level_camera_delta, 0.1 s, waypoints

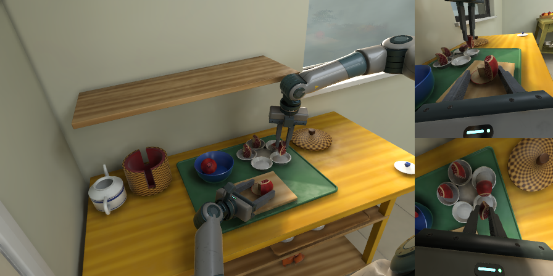R 235 600 862, -5 98 18, 98 8 -16, 25. L 123 659 683, 70 26 67, 69 0 -72, 76. Base. Camera 697, -5 53 84, 99 10 0

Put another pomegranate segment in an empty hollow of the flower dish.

R499505501500498500494 L500500500500499500494 B500500500
